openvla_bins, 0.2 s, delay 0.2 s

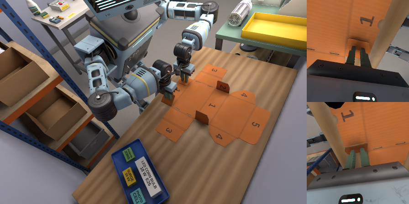R 81 -28 932, 20 59 78, 77 40 -50, 16. L 189 -134 1017, 20 60 78, -77 -40 50, 15. Base. Camera 776, -20 -59 -78

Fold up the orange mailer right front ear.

131 132 136 128 128 128 37 128 128 128 128 128 128 36 128 128 128
